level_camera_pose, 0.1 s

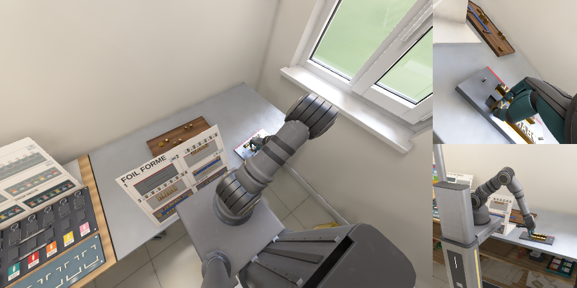R 207 738 440, -2 100 2, -64 -3 76, 5, tips 13 26 105, 13 52 106, 6 36 57. Base. Head -34 58. Camera 767, 0 84 54, 100 0 0
R552684360498600502436497576005t500500500i500500500m500500500 B500500500 E500500

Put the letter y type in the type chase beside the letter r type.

R552685360499600502436497576000t500505499i501495499
